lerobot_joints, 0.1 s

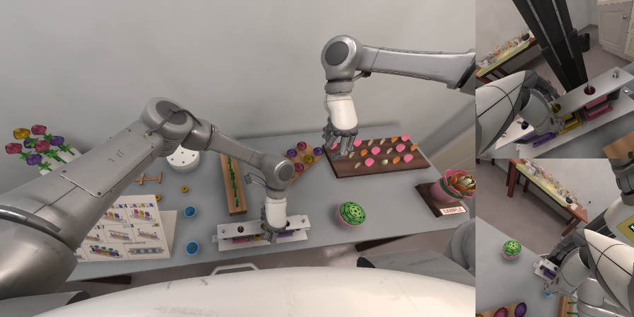R joints 68 71 -76 98 -67 105 41, 452 -322 340, 0 0 -100, -100 -1 0, 58, tips 13 14 134, 26 88 136, 7 88 135, -11 44 71. L joints 77 0 -112 71 -55 63 73, 303 -121 96, 0 13 -99, 100 4 1, 43, tips 14 -21 134, 27 -79 136, 7 -80 135, -11 -47 60. Torso joints 917. Base. Head -6 55. Camera 128 -11 785, 56 -6 -82, -11 -99 0
{"right_j1.pos": 67.7, "right_j2.pos": 70.5, "right_j3.pos": -75.6, "right_j4.pos": 97.5, "right_j5.pos": -66.8, "right_j6.pos": 105.0, "right_j7.pos": 41.0, "right_grip.pos": 56, "right_thumb_x.pos": 12.6, "right_thumb_y.pos": 13.9, "right_thumb_z.pos": 133.9, "right_index_x.pos": 26.1, "right_index_y.pos": 87.7, "right_index_z.pos": 135.7, "right_middle_x.pos": 6.6, "right_middle_y.pos": 87.8, "right_middle_z.pos": 135.2, "right_ring_x.pos": -10.6, "right_ring_y.pos": 43.5, "right_ring_z.pos": 71.3, "left_j1.pos": 77.1, "left_j2.pos": -0.3, "left_j3.pos": -112.5, "left_j4.pos": 71.1, "left_j5.pos": -54.6, "left_j6.pos": 63.0, "left_j7.pos": 73.3, "left_grip.pos": 41, "left_thumb_x.pos": 13.7, "left_thumb_y.pos": -20.8, "left_thumb_z.pos": 133.6, "left_index_x.pos": 26.8, "left_index_y.pos": -79.3, "left_index_z.pos": 135.6, "left_middle_x.pos": 7.1, "left_middle_y.pos": -79.8, "left_middle_z.pos": 135.1, "left_ring_x.pos": -10.7, "left_ring_y.pos": -46.7, "left_ring_z.pos": 60.4, "t1.pos": 917.4, "forward.pos": 0.0, "left.pos": 0.0, "turn_left.pos": 0.0, "pan.pos": -6.1, "tilt.pos": 55.3}

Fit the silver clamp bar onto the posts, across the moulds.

{"right_j1.pos": 67.7, "right_j2.pos": 70.5, "right_j3.pos": -75.6, "right_j4.pos": 97.6, "right_j5.pos": -66.8, "right_j6.pos": 105.0, "right_j7.pos": 41.0, "right_grip.pos": 56, "right_thumb_x.pos": 12.0, "right_thumb_y.pos": 13.2, "right_thumb_z.pos": 133.9, "right_index_x.pos": 26.1, "right_index_y.pos": 87.9, "right_index_z.pos": 135.7, "right_middle_x.pos": 6.6, "right_middle_y.pos": 87.8, "right_middle_z.pos": 135.2, "right_ring_x.pos": -10.6, "right_ring_y.pos": 43.5, "right_ring_z.pos": 71.4, "left_j1.pos": 77.2, "left_j2.pos": -0.3, "left_j3.pos": -112.5, "left_j4.pos": 71.1, "left_j5.pos": -54.6, "left_j6.pos": 63.0, "left_j7.pos": 73.4, "left_grip.pos": 50, "left_thumb_x.pos": 12.8, "left_thumb_y.pos": -16.0, "left_thumb_z.pos": 133.7, "left_index_x.pos": 26.2, "left_index_y.pos": -84.7, "left_index_z.pos": 135.6, "left_middle_x.pos": 7.1, "left_middle_y.pos": -85.3, "left_middle_z.pos": 135.1, "left_ring_x.pos": -10.7, "left_ring_y.pos": -45.7, "left_ring_z.pos": 66.4, "t1.pos": 917.5, "forward.pos": 0.0, "left.pos": 0.1, "turn_left.pos": 0.0, "pan.pos": -6.0, "tilt.pos": 55.3}
